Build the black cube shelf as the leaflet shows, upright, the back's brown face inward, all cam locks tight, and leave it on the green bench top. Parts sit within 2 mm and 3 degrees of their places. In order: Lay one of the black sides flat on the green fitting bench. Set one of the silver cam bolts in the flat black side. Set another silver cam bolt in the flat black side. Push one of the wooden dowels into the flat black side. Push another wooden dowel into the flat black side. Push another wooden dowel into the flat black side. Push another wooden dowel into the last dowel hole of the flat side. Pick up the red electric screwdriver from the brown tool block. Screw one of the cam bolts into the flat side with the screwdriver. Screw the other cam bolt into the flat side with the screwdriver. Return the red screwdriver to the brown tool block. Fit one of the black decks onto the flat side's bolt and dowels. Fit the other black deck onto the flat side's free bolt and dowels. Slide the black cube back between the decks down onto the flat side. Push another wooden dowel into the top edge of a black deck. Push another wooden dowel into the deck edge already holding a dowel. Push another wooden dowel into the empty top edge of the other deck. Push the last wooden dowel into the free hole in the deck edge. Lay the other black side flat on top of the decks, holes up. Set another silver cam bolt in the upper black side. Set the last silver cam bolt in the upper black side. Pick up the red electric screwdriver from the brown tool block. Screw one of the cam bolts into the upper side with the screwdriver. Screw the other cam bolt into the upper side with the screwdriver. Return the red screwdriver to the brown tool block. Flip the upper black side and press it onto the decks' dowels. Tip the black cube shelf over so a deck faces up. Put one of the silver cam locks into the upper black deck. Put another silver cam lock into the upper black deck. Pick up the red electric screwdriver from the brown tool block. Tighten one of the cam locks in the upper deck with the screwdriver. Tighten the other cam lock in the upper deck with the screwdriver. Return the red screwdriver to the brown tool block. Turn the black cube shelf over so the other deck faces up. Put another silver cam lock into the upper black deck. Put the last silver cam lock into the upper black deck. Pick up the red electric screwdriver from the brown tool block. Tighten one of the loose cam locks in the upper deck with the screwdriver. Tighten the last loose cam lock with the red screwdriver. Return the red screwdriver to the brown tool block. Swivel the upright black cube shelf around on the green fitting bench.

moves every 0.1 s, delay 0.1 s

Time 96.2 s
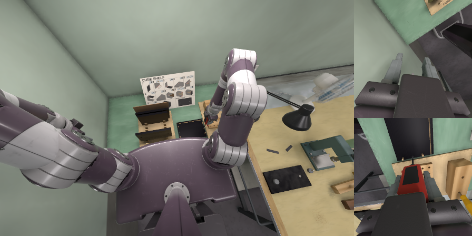C566 R553710337501600500481500598046e553583334 L394650287501600500583499444046e425534266

hold
R501502499
hold
hold
R501502499
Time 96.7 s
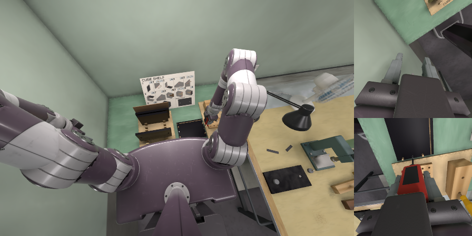C566 R553710337501600500481500598046e553583334 L394650287501600500583499444046e425534266

R501504499
R501506499
R501507499
hold
R501507499
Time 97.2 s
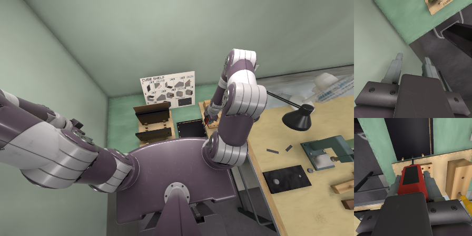C566 R553710337501600500481500598046e553583334 L394650287501600500583499444046e425534267

hold
R501508499
hold
hold
hold
